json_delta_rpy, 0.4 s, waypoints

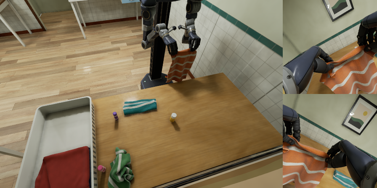R 443 -96 1118, 52 21 -83, 85 0 53, 3, tips 18 38 124, 22 57 126, 4 54 126, -12 49 122, -27 51 110. L 444 47 1119, 52 -21 -83, -85 1 -53, 1, tips 14 -38 125, 21 -53 127, 5 -54 127, -12 -48 122, -28 -49 109. Base. Camera 1209 -578 1733, -58 15 -80, 27 96 -1

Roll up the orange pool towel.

{"right": {"position": {"x": 1.8, "y": -0.3, "z": -54.3}, "rotation": {"roll": -0.2, "pitch": 0.7, "yaw": 0.0}, "grip": 0.00, "thumb": {"thumb_x": 0.9, "thumb_y": 31.2, "thumb_z": -15.1}, "index": {"index_x": -2.3, "index_y": -18.0, "index_z": -7.8}, "middle": {"middle_x": 0.6, "middle_y": -9.0, "middle_z": -4.6}, "ring": {"ring_x": -0.7, "ring_y": -0.8, "ring_z": -0.2}}, "left": {"position": {"x": 2.4, "y": 0.3, "z": -55.2}, "rotation": {"roll": 0.0, "pitch": 0.2, "yaw": 0.0}, "grip": 0.00, "thumb": {"thumb_x": 6.0, "thumb_y": -34.5, "thumb_z": -17.1}, "index": {"index_x": -2.2, "index_y": 21.6, "index_z": -9.4}, "middle": {"middle_x": -0.6, "middle_y": 11.2, "middle_z": -5.9}, "ring": {"ring_x": -0.6, "ring_y": 0.8, "ring_z": -0.6}, "little": {"little_x": 0.1, "little_y": -0.3, "little_z": 0.0}}, "base": {"forward": -0.1, "left": 0.0, "turn_left": 0.0}}
